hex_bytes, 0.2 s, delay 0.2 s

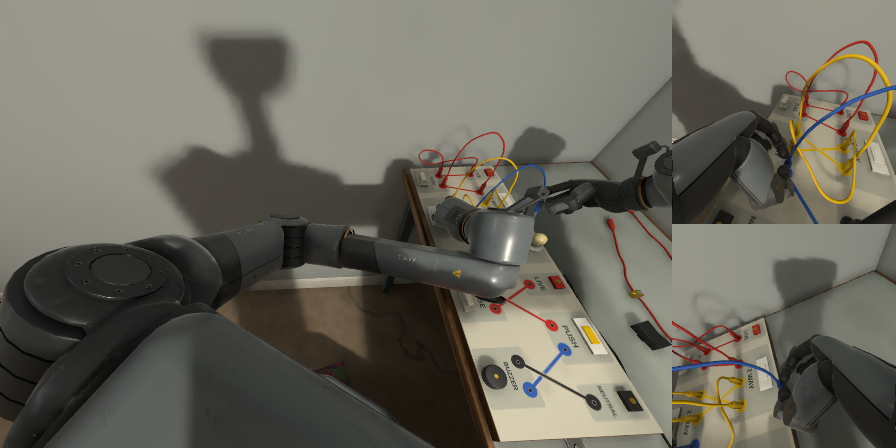R 462 451 397, -78 63 3, 39 44 81, 0, tips 17 34 108, 25 55 109, 6 45 63, -14 43 56. L 281 462 361, 53 80 28, 60 -12 -79, 2, tips 16 -32 109, 25 -55 109, 6 -45 64, -14 -43 56. Base. Head 28 52. Camera 1331, -1 79 61, 100 2 0

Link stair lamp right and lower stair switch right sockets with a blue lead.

800800800800800800FFF8008008008008008008008008008008008008208197CE84E6A681AEFF8087F37F97F780C7FF80080182D80180E831800800800800800
